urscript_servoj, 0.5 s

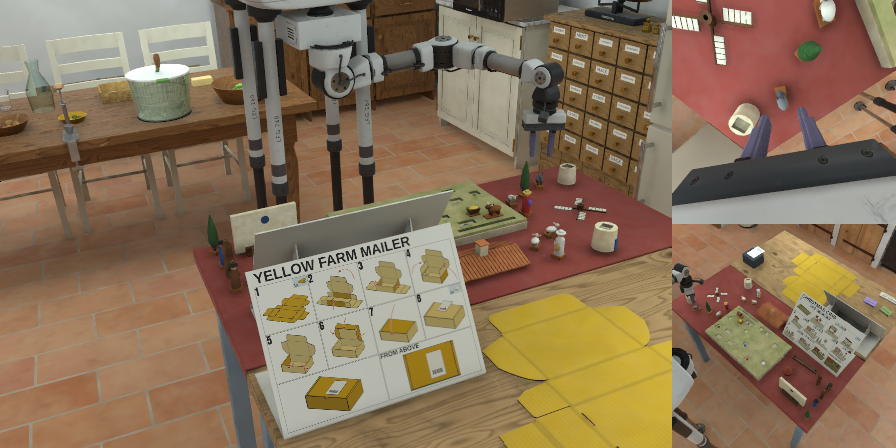R joints -90 95 94 76 83 87 42, 614 480 111, 0 -1 -100, -47 -88 1, 38. Torso joints 638. Base. Camera 2059 -751 847, -82 33 -46, 40 92 -5
servoj([-1.5761, 1.6660, 1.6486, 1.3345, 1.4527, 1.5175, 0.7380])
rq_move(167)
set_torso([0.638])
set_base([0.000, 0.000, 0.0000])

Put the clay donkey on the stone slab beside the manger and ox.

servoj([-1.5780, 1.6164, 1.6901, 1.3208, 1.4944, 1.4645, 0.7575])
